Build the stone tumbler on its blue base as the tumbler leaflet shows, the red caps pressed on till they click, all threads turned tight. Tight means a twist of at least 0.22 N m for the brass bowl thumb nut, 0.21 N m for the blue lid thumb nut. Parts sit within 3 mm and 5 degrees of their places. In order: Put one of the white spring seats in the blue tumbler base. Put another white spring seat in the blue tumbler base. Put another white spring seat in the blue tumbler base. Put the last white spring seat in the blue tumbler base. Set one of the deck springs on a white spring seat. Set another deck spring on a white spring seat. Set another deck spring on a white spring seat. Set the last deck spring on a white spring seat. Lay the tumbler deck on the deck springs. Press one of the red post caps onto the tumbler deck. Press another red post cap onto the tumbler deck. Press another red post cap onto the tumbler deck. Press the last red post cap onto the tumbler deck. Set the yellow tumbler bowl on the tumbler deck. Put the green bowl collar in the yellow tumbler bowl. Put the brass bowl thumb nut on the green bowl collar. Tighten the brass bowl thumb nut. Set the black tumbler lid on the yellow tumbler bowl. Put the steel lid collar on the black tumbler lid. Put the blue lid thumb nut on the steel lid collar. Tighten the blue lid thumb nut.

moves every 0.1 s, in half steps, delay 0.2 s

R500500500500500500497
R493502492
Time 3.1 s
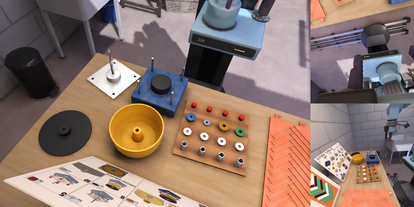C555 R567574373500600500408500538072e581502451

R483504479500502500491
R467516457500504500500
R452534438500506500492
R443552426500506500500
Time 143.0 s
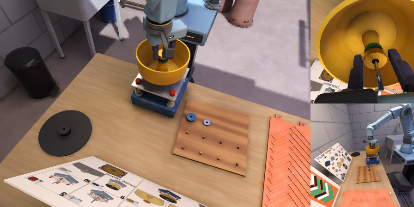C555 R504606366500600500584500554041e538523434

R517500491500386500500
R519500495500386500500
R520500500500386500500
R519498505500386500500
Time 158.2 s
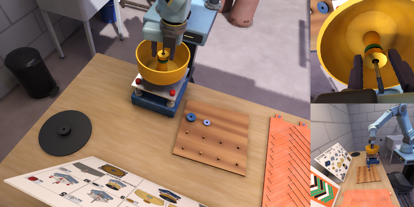C555 R513607368500600500402500517041e520518440

hold
hold
R500500500
hold
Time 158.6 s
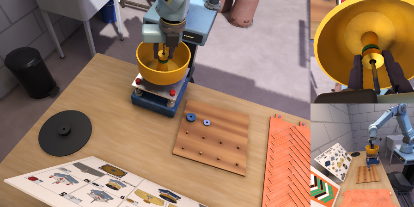C555 R512607369500600500400500498031e519518441

hold
R500500497500524500500
R498500493500550500500
R497500490500572500500
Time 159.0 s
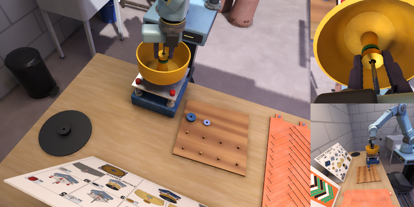C555 R512607369500600500400500501031e519518441

R494500488500588500500
R493500490500596500500
R490500490500598500500
R489500491500598500500
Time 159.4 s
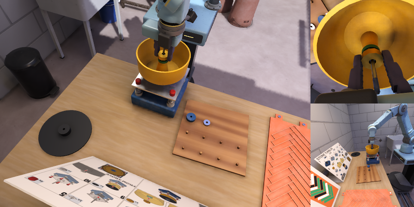C555 R512607366500600500417500556031e522519439

R486500495500598500500
R485500496500598500500
R486500499500598500500
R486500502500598500500
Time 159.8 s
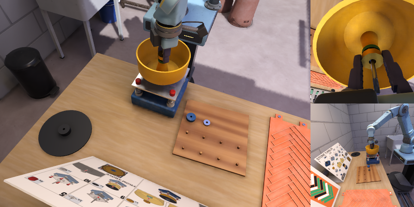C555 R509607365500600500476500597031e527520437

R486500505500596500500
R489500504500584500500
R491500505500574500500
R494500505500562500500
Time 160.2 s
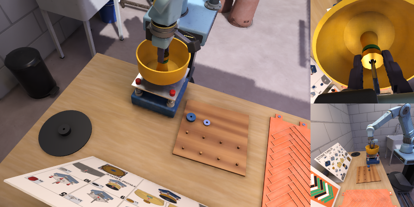C555 R506607365500600500548500588031e532522435

R494500505500556500500
R494500505500552500500
R496500505500544500500
R498500503500528500500
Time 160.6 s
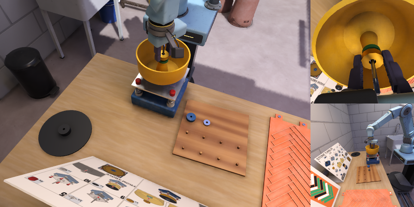C555 R505607367500600500582500558031e536523435

R499500502500512500500
hold
hold
R498500499500502500510
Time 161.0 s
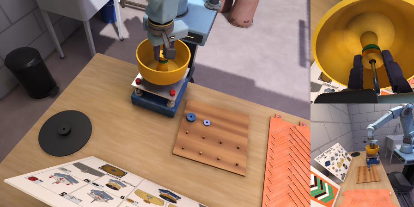C555 R505607367500600500590500544031e538523435

R498500499500502500508
hold
hold
hold
hold
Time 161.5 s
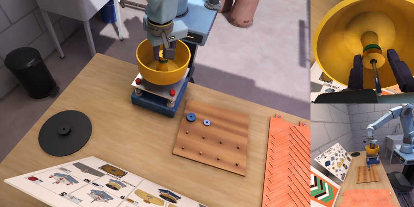C555 R505607367500600500590500543039e538523435

R498484499
R496464499
R497442500
R497430500
R494434495499492502500
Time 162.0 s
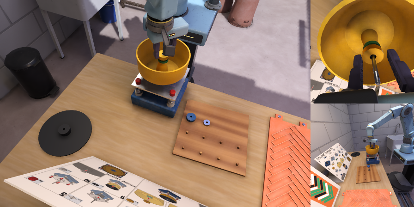C555 R504603367500600500590500543039e537522436

R483448489498484503500
R457474477496472505500
R434492464495458506503
R413512453494444508500
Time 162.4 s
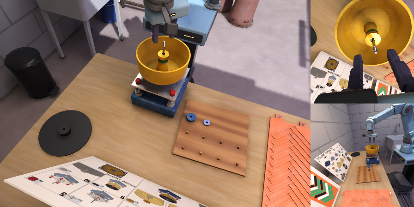C555 R502590366499600499588501548039e536519439

R402524447491436511500
R396534445492434514500
R399540445493432515500
R402548447495434516500
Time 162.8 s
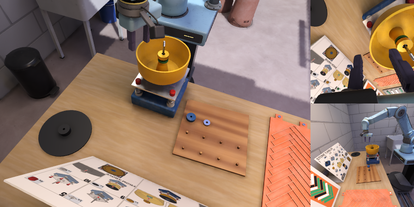C555 R485591356495600493562509578042e525525432

R405554449495434516503
R408562449497434518500
R413568453497434520500
R419574455497434523500
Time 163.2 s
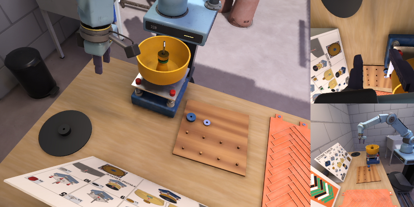C555 R464601344489598485515517597044e509537422

R423580459497436523500
R432590460500436523500
R443596466502438524500
R457598474500442526500
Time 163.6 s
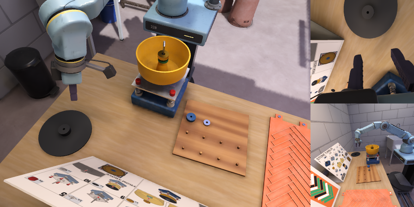C555 R445617335483596477464516592045e495552416

R471594482500446526500
R486578489503458520500
R498552493500474513500
R500526497499486507500
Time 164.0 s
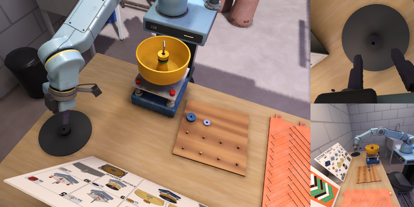C555 R435638329478593469426505567045e486567412

R500508500
hold
hold
R502518501
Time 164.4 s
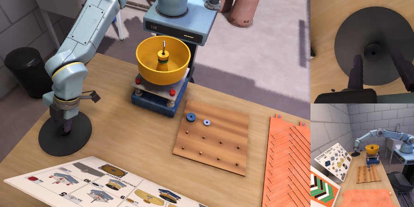C555 R434645328477591467418500557045e485571412

R500532500500500500496
R499534502
R496524502
R498516503
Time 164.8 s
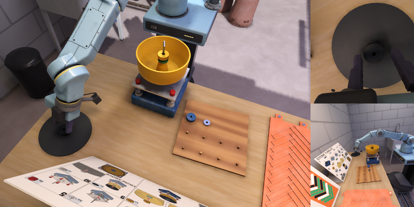C555 R434648328477592467418500557043e484572411

hold
hold
R500498500500500500460
hold
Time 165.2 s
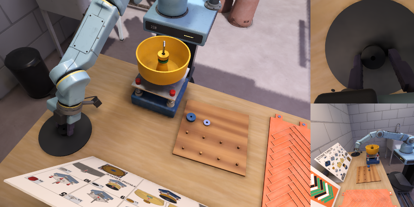C555 R434652329477591467418500557041e484574411

hold
hold
hold
hold
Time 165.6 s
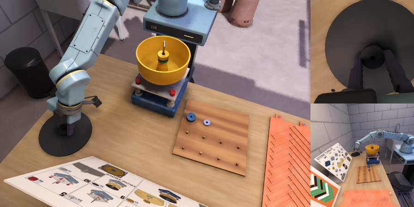C555 R434652329477591467418500557033e484574411

hold
hold
R502478501
R503452502
R509422505
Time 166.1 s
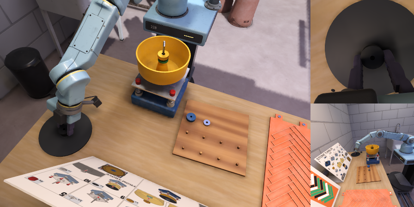C555 R434652329477592467418500557033e484574411

R519404507
R532394514
R543394520
R554402524
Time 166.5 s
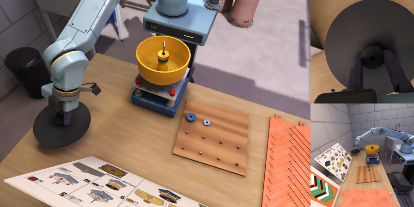C555 R437634330477591467418500557033e486563414

R565408530
R574416535
R582420538
R588428540
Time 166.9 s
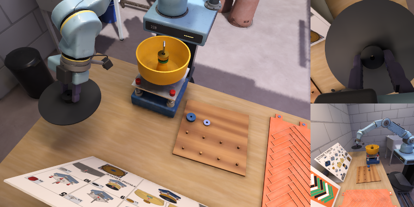C555 R449613336477591466418500557033e496544421

R591434542
R591444542
R595450543
R599456546
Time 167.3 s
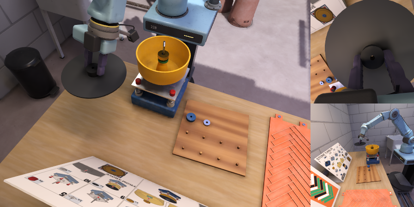C555 R468597345477591466418500557033e509526432

R602460548
R606468549
R605476548
R597488545
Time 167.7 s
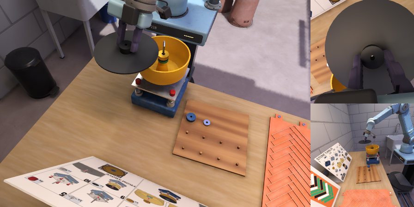C555 R489588356477591467418500557033e521515445

R586500539
R560514526
R535520514
R514514508
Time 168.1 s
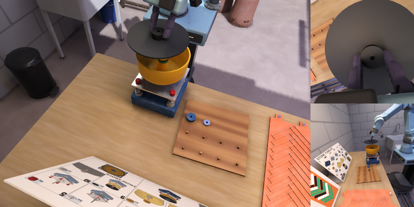C555 R509586365477591467418500557033e530509456

hold
R500500500
hold
hold
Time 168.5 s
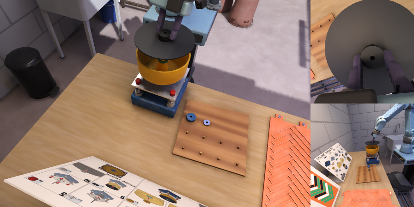C555 R512589367477591467418500557033e532508458

hold
R500502500
R500506500
R500508500
R500510500
R500510500
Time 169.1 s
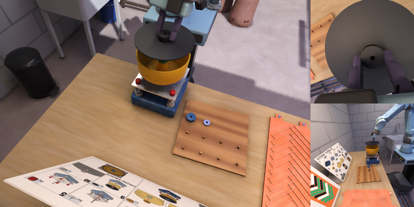C555 R512589366477591467418500557033e532508457

R500508500
hold
hold
hold
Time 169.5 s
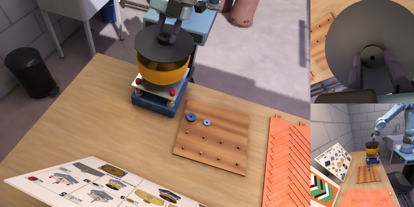C555 R512592366477591467418500557033e532509456

R500514500
R500530500
R500534500
R500534503
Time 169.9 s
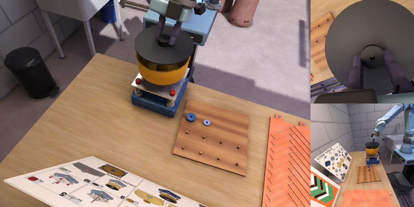C555 R512594366477591467418500557033e532509456

R498532499
R500516500500500500510
hold
R500504500
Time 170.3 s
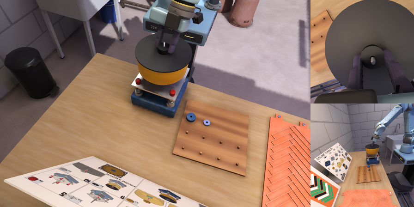C555 R512600366477591467418500557033e533510453

hold
hold
hold
R501480498
R505460496
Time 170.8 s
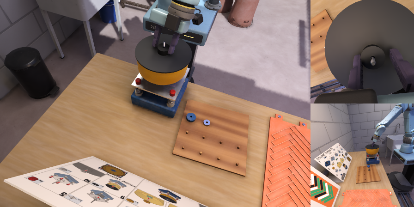C555 R512601366477591467418500557043e533511452

R506448495
R514446488502500497497
R536460467506500495500
R559486447510500493494
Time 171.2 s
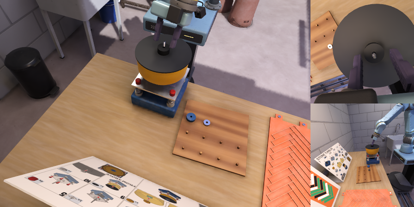C555 R512594366476591467418500557043e533509455

R577518430512500491500
R583538425513500490497
R585562426513500490500
R573582435513500490497
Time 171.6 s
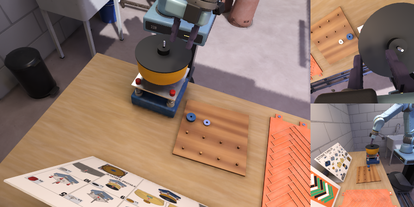C555 R524590356481594473418500557037e536514447

R562598446514498488500
R550608455514500488500
R540616465513500490500
R530618475513500490500
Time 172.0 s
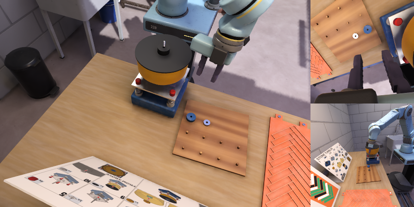C555 R541606342489598484418500557031e542530428

R519620485513500490500
R512614491512500491500
R508590496509500492500
R503558500506500495500
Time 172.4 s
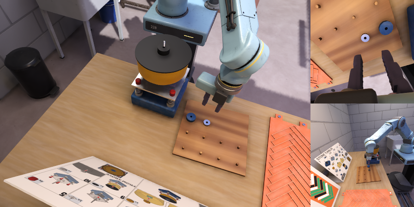C555 R548632336496600495418500557031e543549413

R500530500
hold
hold
R499500502
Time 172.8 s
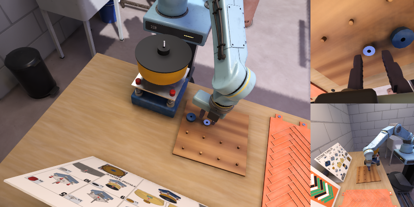C555 R549647335500600500418500557031e542559408

R499502502
R500512500
R500522500500500500495
R499524502
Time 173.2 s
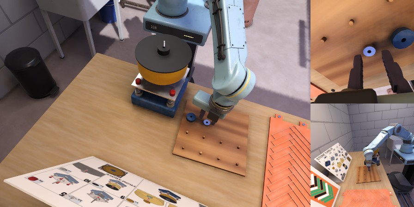C555 R549647336500600500418500557031e542558408

R498516503
R498508503
hold
hold
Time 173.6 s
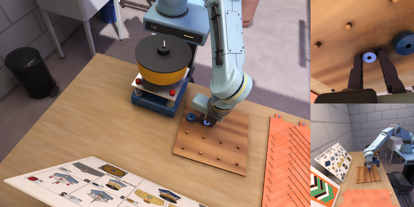C555 R549651336500600500418500557026e542560407

R500500500498500499474
hold
hold
hold
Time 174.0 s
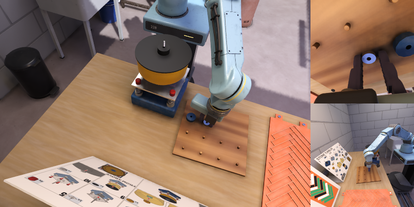C555 R548652336500600500418500557024e542560407

hold
hold
R500478500
R500454500
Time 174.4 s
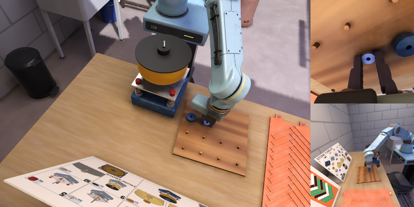C555 R548652336500600500418501557019e542560407

R496422502
R494400505
R486384512
R479380517
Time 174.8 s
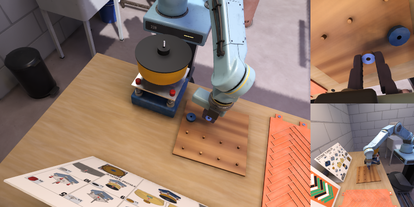C555 R548642336500600499418501557019e542555410

R469380527
R459386534
R447396542
R437406552
